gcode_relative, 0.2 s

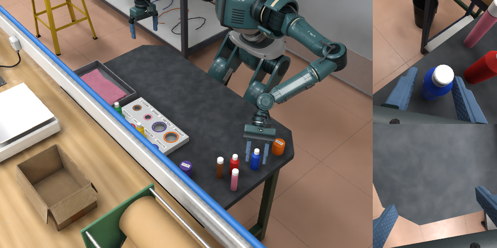R 411 -235 165, 8 9 -99, 100 0 8, 110. L 508 546 48, 56 42 -71, 61 -79 1, 49. Base. Camera 1327 1142 1212, -45 -54 -71, -76 65 -1

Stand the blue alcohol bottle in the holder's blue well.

T2 G91 G1 X0.0 Y0.0 Z0.0 A0.0 B0.0 C0.0 S45.9
